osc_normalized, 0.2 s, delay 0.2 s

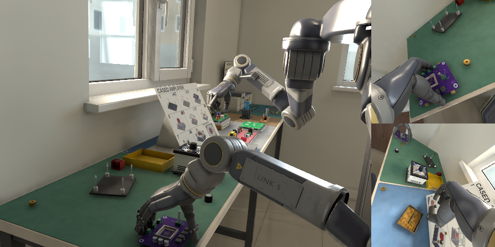R 292 -488 171, 6 4 -100, 77 63 7, 10, tips 18 29 107, 17 65 108, 6 44 74, -10 40 66, -21 39 59. L 430 106 16, -4 -9 -100, -93 36 0, 96, tips 15 10 124, 21 -103 125, 4 -105 125, -12 -104 122, -28 -103 103. Base. Camera 403 720 386, 1 -98 -21, -100 -2 5

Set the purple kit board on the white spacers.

[0.000, 0.000, 0.000, 0.000, 0.000, 0.000, 0.80, 0.000, 0.000, 0.000, 0.000, 0.000, 0.000, 0.000, 0.000, 0.000, 0.000, 0.000, 0.000, 0.000, 0.000, 0.000, 0.000, 0.000, 0.000, 0.000, 0.000, 0.000, -0.74, 0.000, -0.016, -0.001, 0.000, 0.009, -0.001, 0.000, 0.021, -0.001, 0.000, 0.021, 0.000, 0.000, 0.008, 0.003, 0.000, 0.000, 0.000]
